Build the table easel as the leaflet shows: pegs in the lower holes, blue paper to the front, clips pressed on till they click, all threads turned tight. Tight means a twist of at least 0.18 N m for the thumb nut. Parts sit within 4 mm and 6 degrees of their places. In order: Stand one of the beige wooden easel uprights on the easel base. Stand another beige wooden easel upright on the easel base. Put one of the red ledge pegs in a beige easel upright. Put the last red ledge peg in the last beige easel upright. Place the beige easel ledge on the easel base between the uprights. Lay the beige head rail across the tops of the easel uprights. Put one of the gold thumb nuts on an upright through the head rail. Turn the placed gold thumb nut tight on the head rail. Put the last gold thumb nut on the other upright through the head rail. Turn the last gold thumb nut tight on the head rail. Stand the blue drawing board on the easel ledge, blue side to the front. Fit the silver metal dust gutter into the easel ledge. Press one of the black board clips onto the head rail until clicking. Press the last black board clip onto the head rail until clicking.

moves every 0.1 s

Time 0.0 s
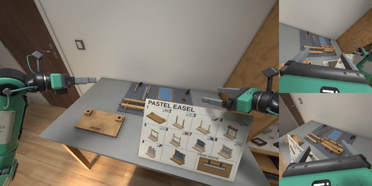C539 R579571335455544578586497552110e639623255 L448559343573534560569456442110e369616274 E494538

R500499499 L500499499
R500498499 L500498499
R500495499e500496500 L500495499e500496500
R500491499e500492500 L500492499e500492499
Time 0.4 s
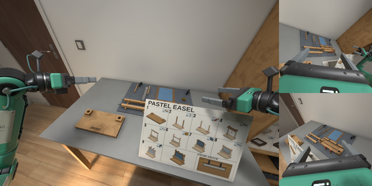C539 R579570335454544578586498552110e639624255 L448559343573534560568456442110e369616274 E494538

R500487498e500488500 L499488498e501489499
R499483498e500484500 L499484498e501485500
R499479499e500480500 L500479499e501481500
R500477499e501477501 L500476499e500477501
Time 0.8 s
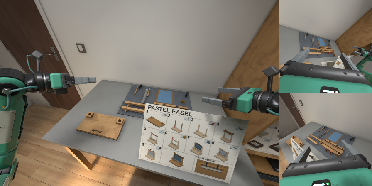C539 R579570335455544578586498552110e639624255 L448559343573534560568456442110e369617274 E494538

R500474499e503474503 L500474499e500476503
R500473499e503474504 L500474499e500476504
R500476499e501477502 L500476499e500478502
R500479499e500480500 L499479499e500480500
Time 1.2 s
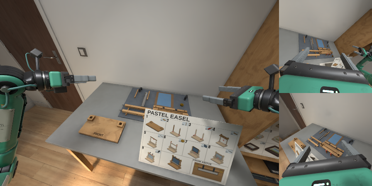C539 R579569335455544578586498552110e640623256 L448557343572534560569456442110e369615275 E494538

R500479499e500480500 L499479499e500480500
R499479499e500479500 L500478498e501480500
R499478498e500478500 L500477498e501479500
R500477498e500478500 L500477499e500479500
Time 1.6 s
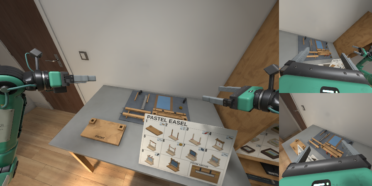C539 R579569335455544578586498552110e640622256 L448557343573534560569456442110e369614275 E494538

R500478499e500479500 L499479499e500480499
R500478499e500479500 L499479499e500480500
R500479499e500480500 L500479499e501480500
R500478499e500479500 L500477499e500479501
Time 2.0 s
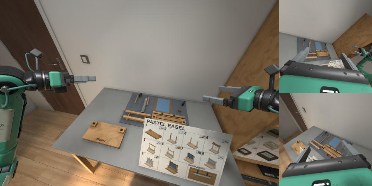C539 R579569335455544578586498552110e640622256 L448557343572534560569456442110e369614275 E494538

R500479499e500479500 L500478498e500479500
R499479498e500480500 L500480498e500481499
R499478498e500479501 L500479499e501480500
R500477499e501478501 L499477499e501479501
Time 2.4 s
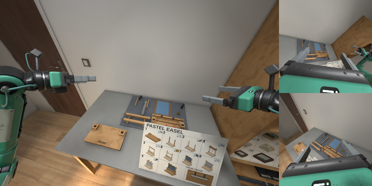C539 R579569335455544578586498552110e640623256 L448557343573534560569456442110e369615275 E494538

R500479499e500479500 L499478499e501480500
R500479498e500479500 L500479498e500480500
R500480498e500480500 L500480498e500481499
R500479499e500480500 L500480498e500481500
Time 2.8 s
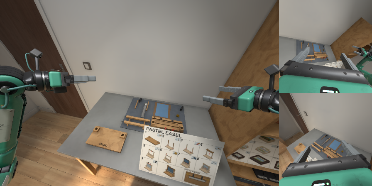C539 R579569335455544578586498552110e640623256 L448557343573534560569456442110e369615275 E494538

R499479499e500480500 L499480499e501481500
R499478499e500479501 L499478499e501480501
R500478498e500479500 L500478499e500479501
R500479498e500479500 L500479499e500479500
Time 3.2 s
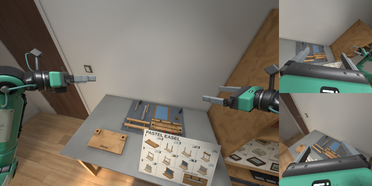C539 R579569335455544578586498552110e640623256 L448557343573534560569456442110e369615275 E494538

R500480499e500480500 L500479498e500480500
R499479499e500480501 L499479498e501480500
R500479499e500479500 L499479499e501480500
R500481498e498482498 L500482499e501482498
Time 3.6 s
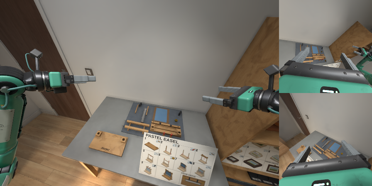C539 R579569335455544578586498552110e640623256 L448558343572534560569456442110e369615275 E494538

R500485498e496486496 L500485498e501485496
R499489498e498489498 L500489498e501489498
R499493499e500493500 L499493498e501494500
Le500498501
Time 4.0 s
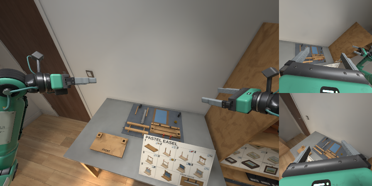C539 R579571335455544578586498552110e639624255 L448559343573534560569456442110e369616274 E494538

R500498499
L500499499
hold
hold
B501500498
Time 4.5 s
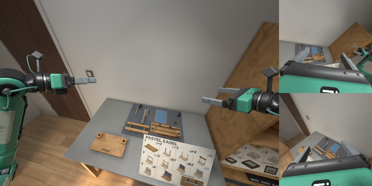C539 R579571335455544578586498552110e639624255 L448559343573534560569456442110e369616274 E494538

B504499488
B510498472
B517497455
B521495443
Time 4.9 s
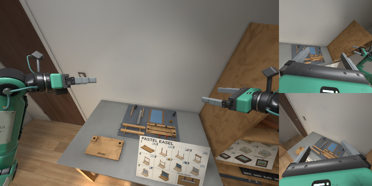C538 R579570335455544578586497551110e639623256 L448559343573534560568456442110e370616275 E494538

B523494437
B524494435
B522495439
B518496449
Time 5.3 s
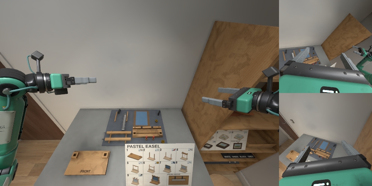C539 R579571334454544577586498552110e639623254 L448559343573534560569456442110e369615273 E494538

B513497464
B507499480
hold
hold
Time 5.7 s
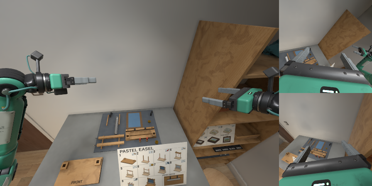C539 R579571334454544577586498552110e638624254 L448559342572534560569456442110e368615273 E494538

hold
hold
hold
hold
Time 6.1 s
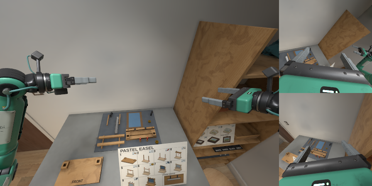C539 R579571335455544578586498552110e639623255 L448559343573534560569456442110e369615274 E494538

hold
hold
L498505498500501501460
L498513499501502502460
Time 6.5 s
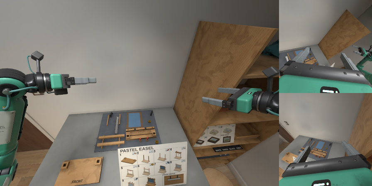C539 R579571335455544578586498552110e639623255 L448560343573535559568456442109e369616273 E494538

L496525500501503504460
L494537500501505506460
L493547501501507507474
L492553501502508507500
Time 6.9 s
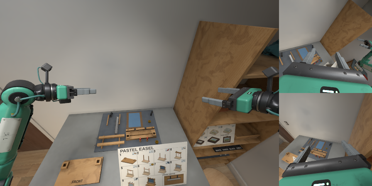C539 R579571335455544578586498552110e639623255 L446575343574539555567462436064e368622264 E494538

L492555500502508508500e503518471
L492555500502508508500e503516474
L493555501502508508500e502513477
L492556501502508508500e502510480
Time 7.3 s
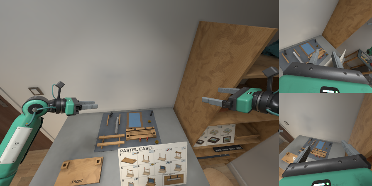C539 R579570335455544578586498552110e639623255 L443599344576546547562472427044e369629251 E494538

L492555501502509508500e503509483
L493555501502509508500
L493554501502509507500
L493554500502509507500
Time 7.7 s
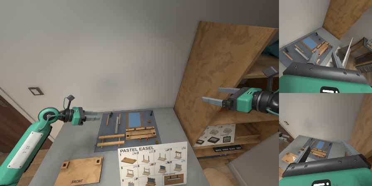C539 R579570335455544578586498552110e639623255 L440623345576553538554481418044e370632245 E494538

L493555500502509507500
L493555501502509507500e508508497
L494555501502510506500e510509499
L494555501502510506500e509507502
